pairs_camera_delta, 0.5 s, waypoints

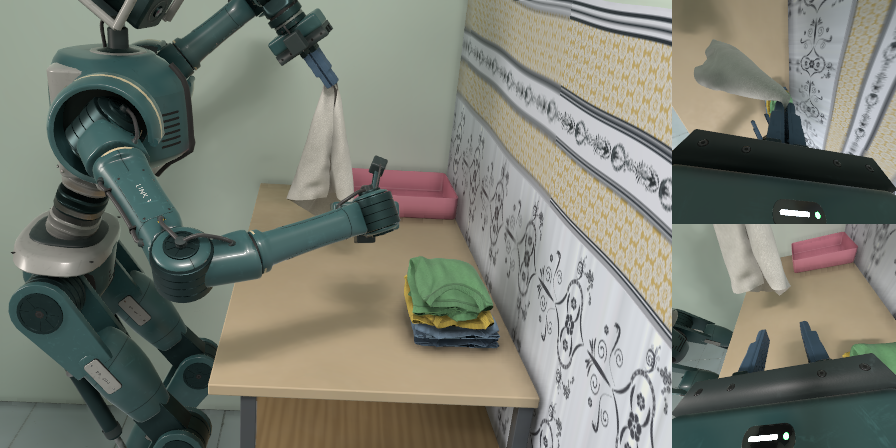R 36 -8 1302, -13 4 99, 99 -1 13, 44. L -12 -275 1366, 57 76 31, 80 -42 -44, 2. Base. Camera 646, 6 -93 -37

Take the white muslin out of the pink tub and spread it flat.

R: position x=-10 y=+5 z=+6 rotation rx=+6.5 ry=-2.1 rz=+1.7 | L: position x=+0 y=+0 z=+0 grip=+2 | base forward=+0 left=+0 turn_left=+0.0
